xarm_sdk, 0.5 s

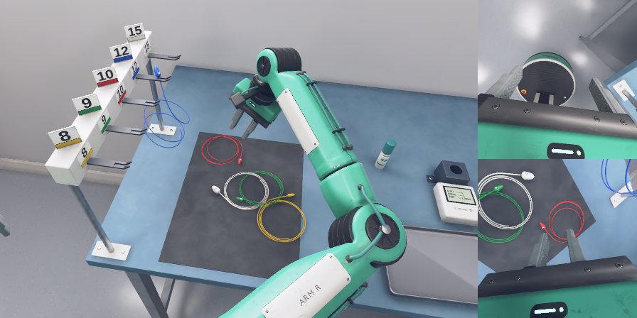R 531 -624 127, 21 29 -93, 85 42 32, 29. L 500 -24 120, 0 0 -100, 0 -100 0, 110. Camera 0 -321 733, 56 -32 -76, -47 -88 2
right.set_servo_cartesian([530.7, -623.6, 126.6, 160.9, -9.1, 119.7])
right.set_gripper_position(225)
left.set_servo_cartesian([500.3, -24.4, 120.5, -179.9, 0.1, 0.0])
left.set_gripper_position(850)

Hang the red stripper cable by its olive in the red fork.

right.set_servo_cartesian([530.9, -637.9, 47.4, 177.6, -0.1, 139.9])
left.set_servo_cartesian([500.3, -24.5, 120.5, -180.0, 0.1, 0.0])
